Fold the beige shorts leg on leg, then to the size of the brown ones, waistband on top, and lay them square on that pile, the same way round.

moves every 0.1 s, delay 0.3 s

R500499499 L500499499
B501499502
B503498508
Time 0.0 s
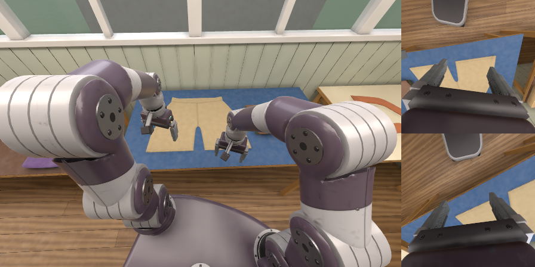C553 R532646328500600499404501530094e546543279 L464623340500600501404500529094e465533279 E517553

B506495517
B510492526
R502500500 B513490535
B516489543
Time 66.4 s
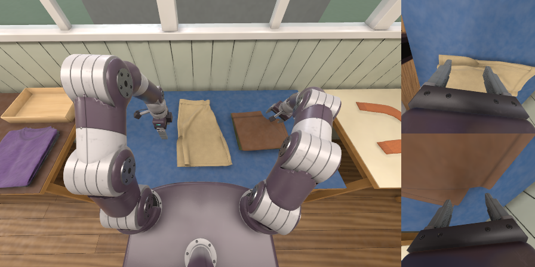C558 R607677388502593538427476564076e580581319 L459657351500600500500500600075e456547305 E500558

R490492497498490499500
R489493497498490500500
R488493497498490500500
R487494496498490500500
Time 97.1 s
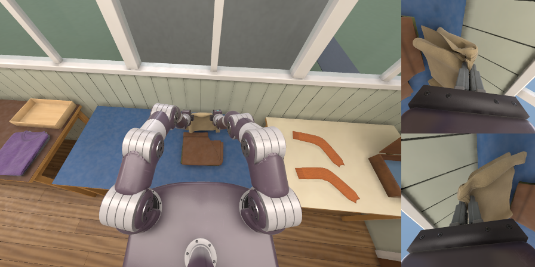C559 R524707416486561578500579438010e538617328 L483707417514561578500421562007e468612335 E500558

R500508481 L500508482
R500508481 L500508481
R500508482 L500507482
R500507483501499501500 L500507482
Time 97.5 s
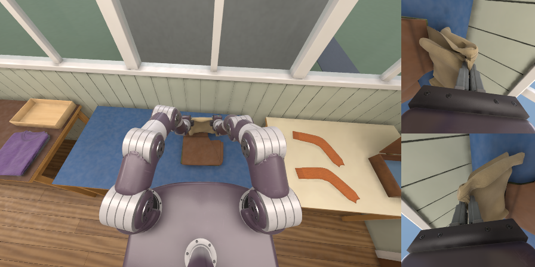C559 R524711409486561578500579438010e538618326 L483712409514561578500421562007e469613334 E500558

R500507483 L500507483500501499500
R500506484 L500506484
R500505485 L499505485
R500504486 L499505486
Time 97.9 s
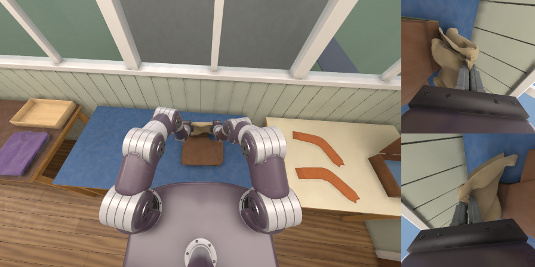C559 R524715402486561578500579438009e537619324 L483715402514561578500421562007e470614333 E500558

R500504486 L500505487
R500504488 L500503488
R500503491500499501500 L500502490
R500501495 L500501495
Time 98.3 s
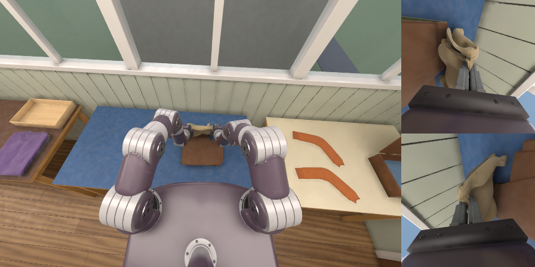C559 R524718396485561578500579439009e537620323 L483718396515561578500421562007e470616332 E500558

R500499497500500500500 L499500498
hold
hold
hold
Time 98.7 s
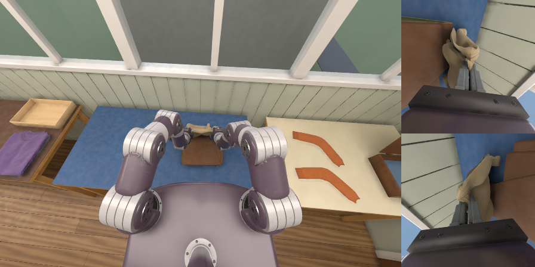C558 R524719393484561578499579439009e537620322 L483720393515561578500421562007e471617332 E500558

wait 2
R500499496 L500499496
R500500493 L500499492
R500500489 L500500488501501499500
R500500487501500500500 L499500486
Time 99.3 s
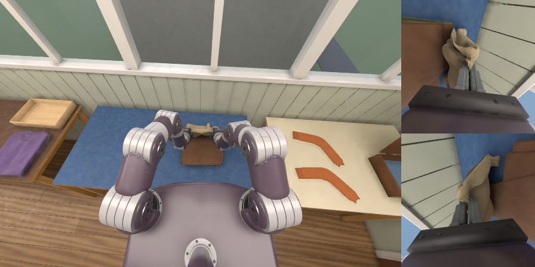C559 R523719392484561578499579438009e537620322 L483720393515561578500421562007e471617332 E500558

R500501485 L499501485
R500501483501499500500 L500501484501500500500
R500501483 L499501482
R500501483 L499500482501501499500
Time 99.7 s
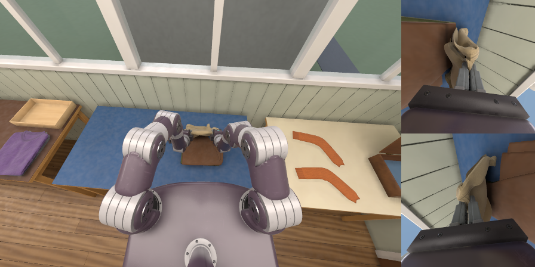C559 R523720389484561578500579439009e537620321 L482720389516561578500421561007e471617331 E500558

R499501483 L499501482
R499501483501500501500 L499501483
R499500484 L500501484501500500500
R500500486 L500500486
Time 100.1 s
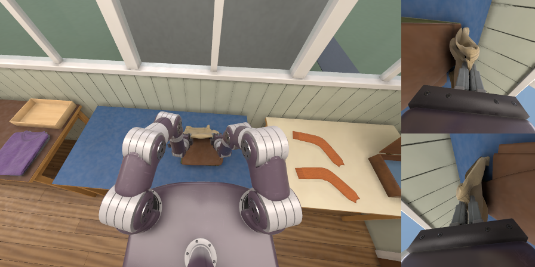C559 R523720382484560578500579439009e536619319 L482721382517560578500421561007e471617330 E500558

R500500489 L499501488501500500500
R500501490 L499500491
hold
hold
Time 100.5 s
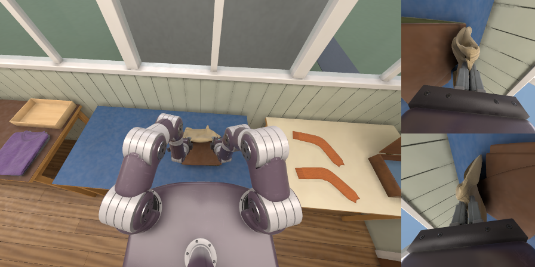C558 R523721376483559579499580440009e536619317 L482722376518559578500420560007e472618328 E500558

L500499499
hold
hold
hold
hold
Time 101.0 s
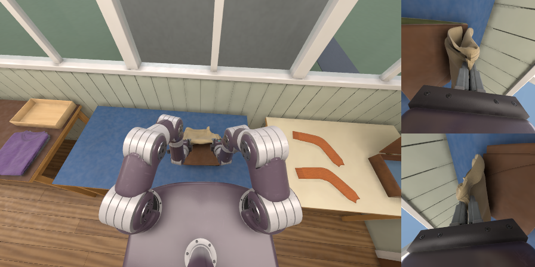C558 R523722374483559579499580440009e535620317 L482722374518559579500420560007e472619328 E500558

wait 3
R500501496501499500500 L500501496
R501504494 L500504494
R501506492501500500500 L500506492501500500500
R500507491 L500507491
R500508489501500500500 L499509489502500500500
R500509488502500500500 L499510489
